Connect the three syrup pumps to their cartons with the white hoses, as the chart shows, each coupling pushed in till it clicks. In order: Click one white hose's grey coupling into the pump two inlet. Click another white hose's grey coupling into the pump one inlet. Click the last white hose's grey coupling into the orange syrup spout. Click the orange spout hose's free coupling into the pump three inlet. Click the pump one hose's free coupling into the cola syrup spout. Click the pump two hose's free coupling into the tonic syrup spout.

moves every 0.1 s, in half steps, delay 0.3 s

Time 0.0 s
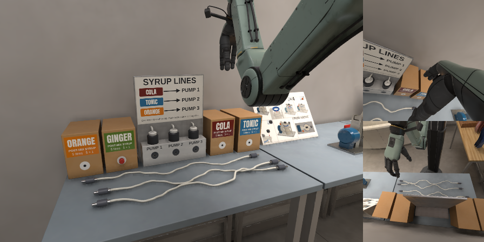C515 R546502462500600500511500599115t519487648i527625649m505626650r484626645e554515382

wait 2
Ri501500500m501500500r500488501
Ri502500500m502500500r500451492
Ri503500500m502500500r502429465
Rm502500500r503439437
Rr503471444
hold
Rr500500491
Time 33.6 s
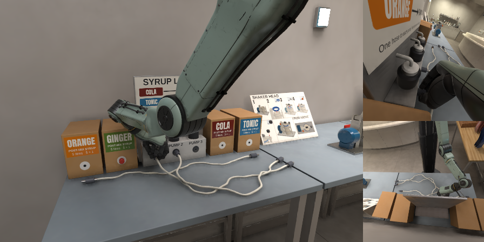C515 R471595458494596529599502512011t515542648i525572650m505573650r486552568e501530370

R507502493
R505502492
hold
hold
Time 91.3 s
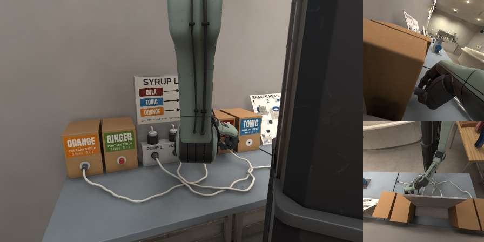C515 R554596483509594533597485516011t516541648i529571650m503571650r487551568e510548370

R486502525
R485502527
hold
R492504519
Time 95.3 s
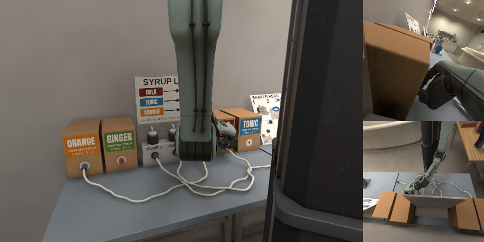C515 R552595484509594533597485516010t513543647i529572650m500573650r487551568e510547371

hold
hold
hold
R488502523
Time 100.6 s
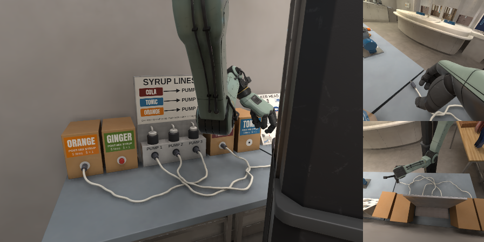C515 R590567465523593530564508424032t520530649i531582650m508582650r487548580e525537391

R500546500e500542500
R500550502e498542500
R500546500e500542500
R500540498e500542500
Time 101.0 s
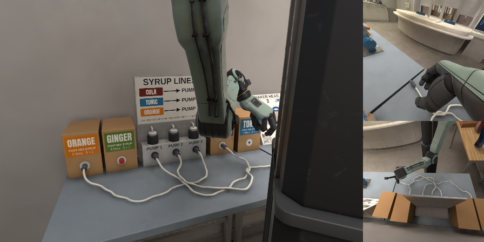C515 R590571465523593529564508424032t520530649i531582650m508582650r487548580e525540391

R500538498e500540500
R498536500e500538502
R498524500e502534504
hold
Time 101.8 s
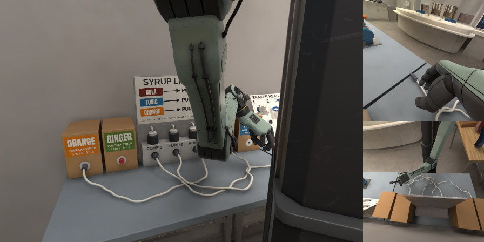C515 R590586465523593529564508424032t520530649i531582650m508582650r487548580e525556391

R508506497500508500500
R519512492500516500500
R527518487500522500500
R534522483500528500500
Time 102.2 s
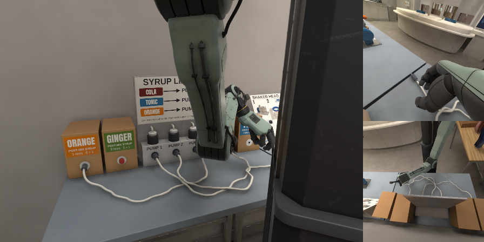C515 R590586465523593530564508424032t520530649i531582650m508582650r487548580e525556391

R536522483500530500500
R536522483500528500500
R534520485500528500500
R534520483500526500500
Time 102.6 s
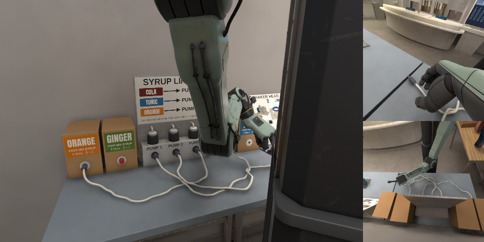C515 R596590462528593525551508414032t520530649i531582650m508582650r487548580e529554394

R527516487500520500500
R517512492500516500500
R506504497
R502500498
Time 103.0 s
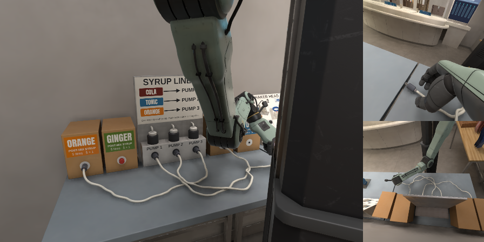C515 R604595458532593519532508405032t520530649i531582650m508582650r487548580e535549398

hold
hold
R512508501496500502500
R526516503490500503500
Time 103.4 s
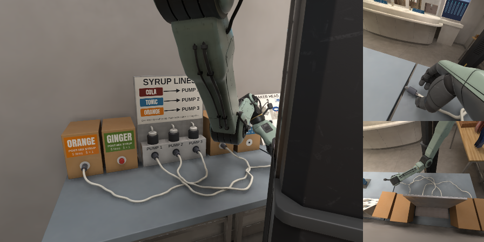C515 R606596457534593517525508403032t520530649i531582650m508582650r487548580e537547400

R530524503488500503500
R528528503488500503500
R516530502490500503500
R506530501494500501500
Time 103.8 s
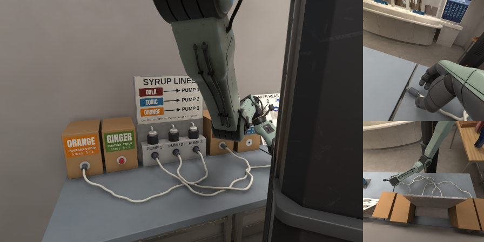C515 R608598457533593514525506403032t520530649i531582650m508582650r487548580e539544402

R500524500496500502500
R500516500
hold
hold
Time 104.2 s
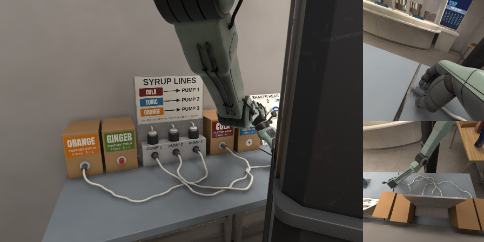C515 R613605457531595505524498403032t520530649i531582650m508582650r487548580e544536409

Rt499502499i500499500
Rt499506500i500496500m500497501
Rt500509500i500492500m500493501
Rt500509500i500490500m500490501
R498512502t501506498i499497499m500497500r500500499
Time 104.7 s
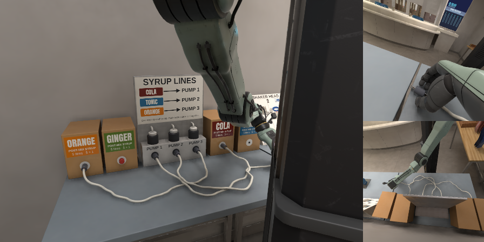C515 R613606457531595504524496403032t520531649i531582650m508581649r487548580e544534410

Rt501514496i498494498m499496499r500500496
Rt502521493i498492497m499495498
R498510502t502518494i499490497m499494498r500500496
Rt503517494i499489497m499492498r500500497
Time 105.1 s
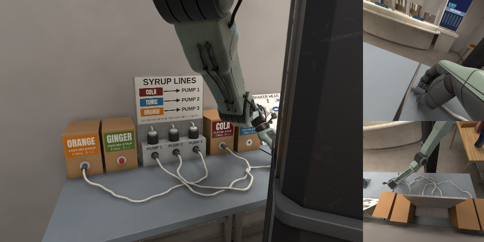C515 R613606457531595504524496403018t519538649i531575650m508575649r487548580e544534410

R498504502i498488497r500500497
R498496502r500500497
R498482502502496500500m500492498r500501497
R498468502504490500500t503514496i498490497m500494498r500501497
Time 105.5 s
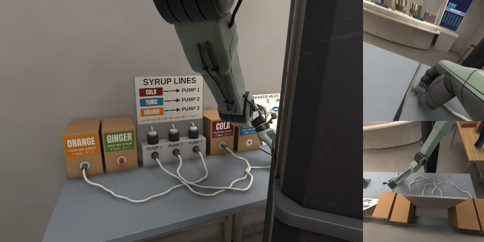C515 R613606457531595504525496403015t519542648i531576650m508576648r487548575e544534410

R498464500506484501500t503512497i499492497m500496499r500501497
R496464500508478503500t503515495i499490497m500494498r500501497
R498472502508478503500t504518494i498489496m500493497
R498480502506484503500r500501498
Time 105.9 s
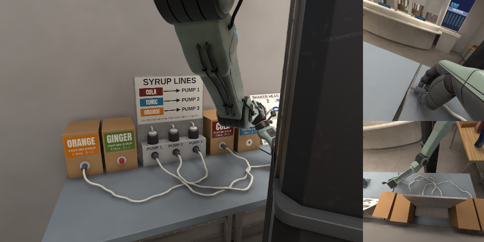C515 R613602458530595507528498404015t519541648i531575650m508575649r487549571e543538407

R498488500502490500500t503517495m500493498r500502499
Rt503512497i499491498m500495499
hold
Rt503513496
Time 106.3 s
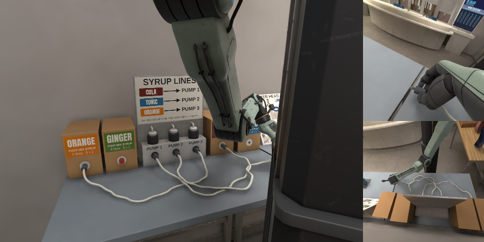C515 R612596458526595516542504409014t519541648i531574650m508574648r487550568e539546400

Rt503515495i498491497m500495498
R498496504500492500500t503519494i498489496m500493497
R493492509498482500500
R489490513496474498500t503520494i498488496m500492497
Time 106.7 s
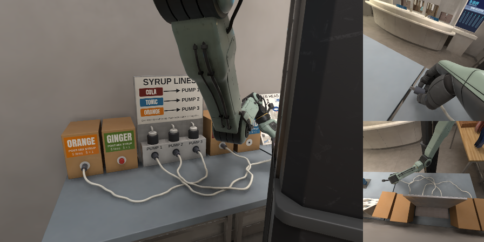C515 R612595458526595516544503410015t519540648i531574650m508574649r487552567e539546399

R486488517496468498500
R484490517496466498500
R484492517496464496500
R482494516496464496500t504521493i498487496m499491497
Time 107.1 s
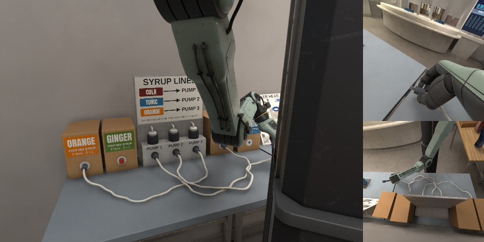C515 R611594460525595518554502416014t519540648i531574650m508574649r487552567e537548398

R482494518496464496500t503520493i498488496m500492497
R482496518496464496500
R482500518497466494500t504521492m500492496
R482502518497466494500t504521493
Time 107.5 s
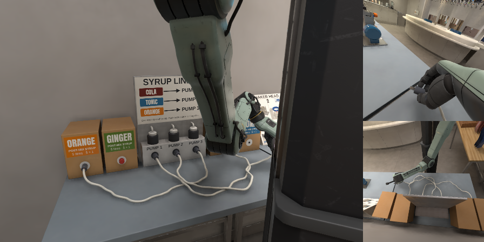C515 R607592464521595521575498434014t519541648i531574650m508574649r487552567e532553393

R480502518497464494500i497487496
R480502518499464494500t503520493
R482504518499466494500t504522492i497486495m499491496
R484506517499466494500t504525491i498485495m499490496
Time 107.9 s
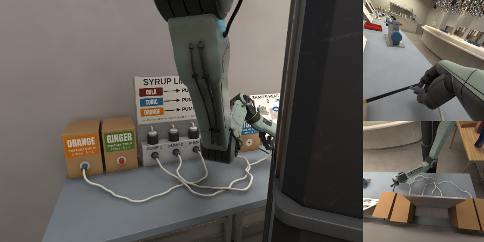C515 R603592469519595523590492456014t519541648i531574650m508573649r487552567e528557388

R484506519501464492500
R484508519501464492500m500490496
R486508519501466494500t504528489i497483493m500489495
R490510519501468494500
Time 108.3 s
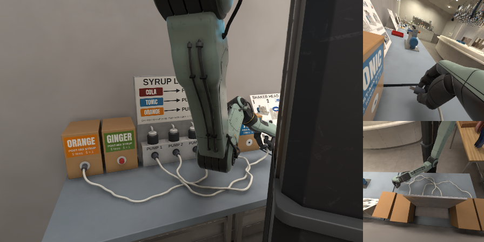C515 R599593472518595526597488479014t519541648i530574650m508573649r487552567e525561382

R490510517503468494500
R493508513502474496500i497484494
R495504510502482498500
R497504506500490498500t504526490i497485494m500490496
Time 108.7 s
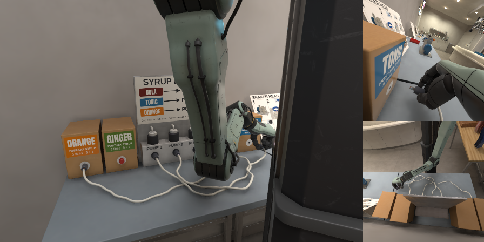C515 R595595477515594530598482508013t519541648i531573650m508573649r487552567e523564376

Rt504519494i497488496m500494498
hold
Rm500493497
hold
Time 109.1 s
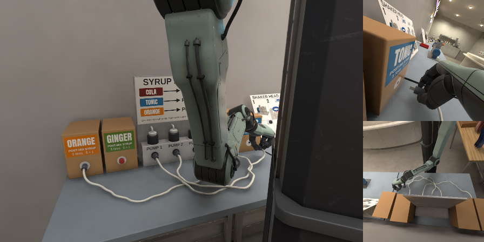C515 R594596480513594532595480522013t519541648i531573650m508573649r487552567e523565374

R497500508
R494500518
R491498525500502502500
R489500529
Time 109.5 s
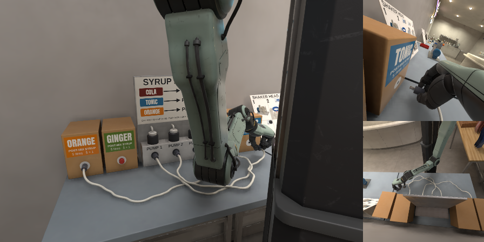C515 R594596480513594532595479522014t520540648i531574650m508573649r487552567e523565374

R491498529500502500500t502521492
R492500521t503524491i498485495m500492496
R494498518t503527490i498484494m499490496
R495500514t503521493i498487495m500493497
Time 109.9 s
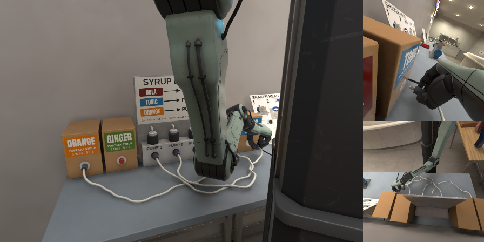C515 R592596485512594532596480521014t520540649i531574650m508573649r487552567e523563378

R497500512t503519494i498488496
R497500512
Rt503521493i497487496
Rt503524491i497486495m499491496
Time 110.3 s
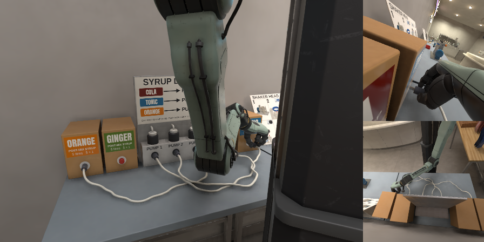C515 R591596489513594532596480521013t519541648i531573650m508573649r487552567e524562381

Rt504527490i497484494m499490496
Rt504528489m499489495
Rt505532487i497481493m500487494
R497500506t506540481i496477490m499483492
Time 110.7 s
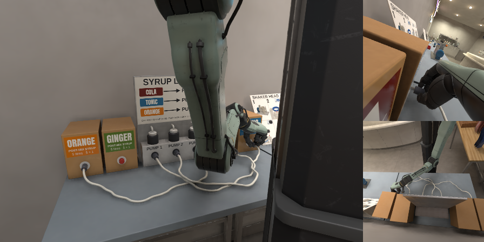C515 R590596490513594532596480521013t519541648i531573650m508573649r487552567e524561382

R495498512t507541480i496476490
R490498517t507543478i497477491m499481491
R488498521i497477491
R486498523
R479498528
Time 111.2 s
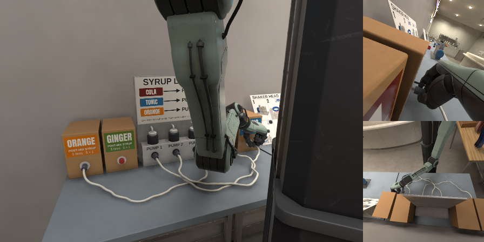C515 R590596491513594532596480520012t518542648i530573650m507573649r487552567e524561383

R479498532
R483500530
R483498530
R481498532
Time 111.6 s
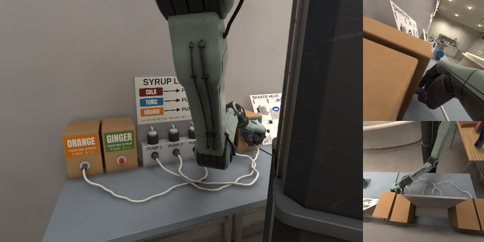C515 R589596493513594531596480520012t517543648i530574650m507573649r487552567e524560385

R481498534
hold
hold
R483498530t508542479i497475490m501479490
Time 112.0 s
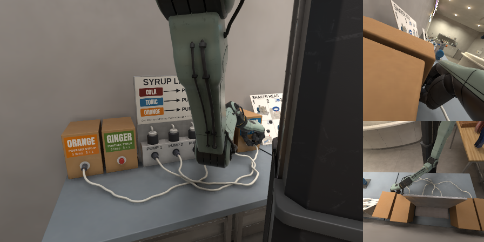C515 R589596494514594531596480518012t517543647i530574650m506574649r487552567e524559387

hold
R488498521
R493498511
R498500502
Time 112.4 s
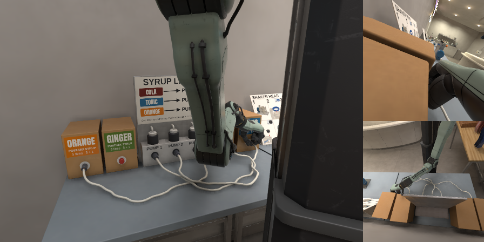C515 R588596495514594531596480518012t517543647i530574650m506574649r487552567e523559387

R501500494
R501500494
R503500494
hold
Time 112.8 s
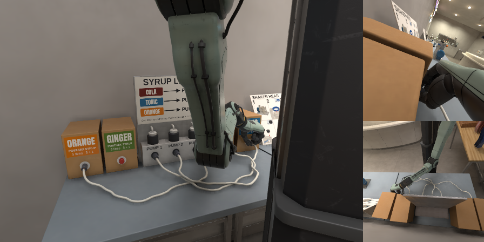C515 R588596494513594532596480519012t519543648i531574650m508574649r487552567e523560386

hold
R500500498t505543478m498479490
R500500500t504534484i496481493m498484493r500499501
Rt501509496i498498498m499501498r500498505
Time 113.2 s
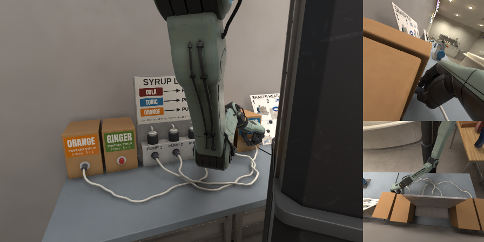C515 R589596494513594533596480521012t520543648i531574650m509573649r487552567e523560384

R500500500t499483500i501515499m500516500r500496509
Rt499476501i501517500m500520501r500498508
R498500500t499473501i500520500m500520501r500499507
R498500500t500486500i499509500m499509500r500500504
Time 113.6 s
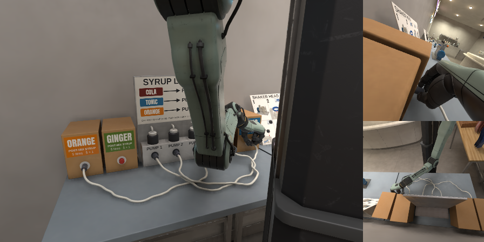C515 R589596494513594532596480521012t520543648i531574650m509573649r487552568e524560385

R500498498t500497500i499503500m499502500
R503492492
R503486486i500499500
R504476482m500499500
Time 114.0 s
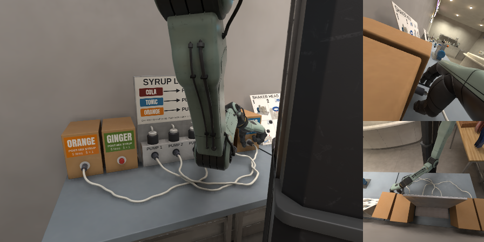C515 R589596494513594532596480521058t519517649i531594650m508595649r487549579e524560385

R506466478
R507454473500500498500
R509446467
R514446455500500498500
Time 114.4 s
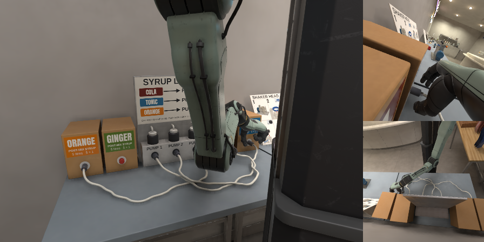C515 R589594492513594532596480521056t519519649i531594650m508594650r487548579e524561383

R520452444500500496500
R520454442500500496500
R519456446500500496500
R514466457
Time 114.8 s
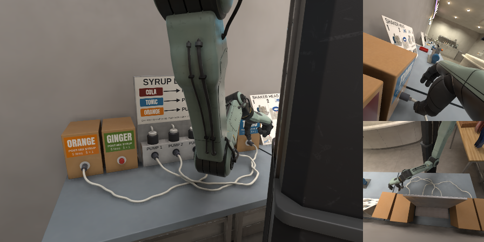C515 R591583485514593533595479521055t519519649i531593650m508593650r487548579e524563379

R509478469500500498500
R506488484
hold
hold
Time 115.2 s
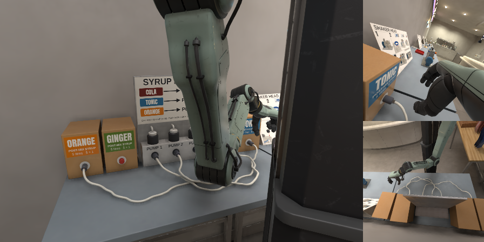C515 R596572472516593534595476521055t519519649i531593650m508593650r487548579e524565373

R500500500
hold
hold
hold
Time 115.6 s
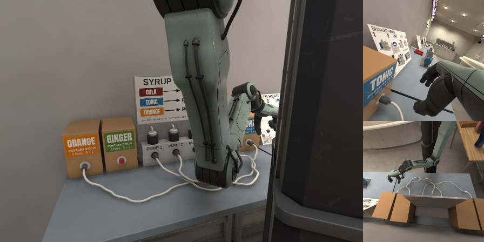C515 R597571470517593534595475521055t519519649i531593650m508593650r487548579e524565372

hold
hold
hold
hold
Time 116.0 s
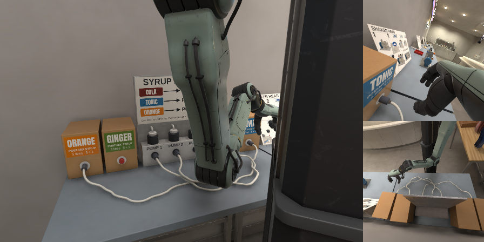C515 R597571470517593534595475521055t519519649i531593650m508593650r487548579e524565372

hold
hold
hold
hold
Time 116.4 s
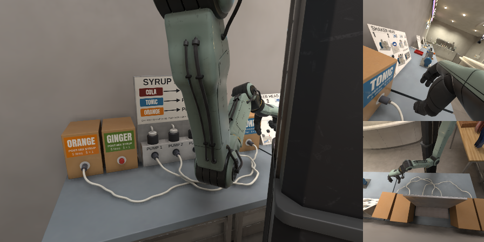C515 R597571470517593534595475521055t519519649i531593650m508593650r487548579e524565372

done
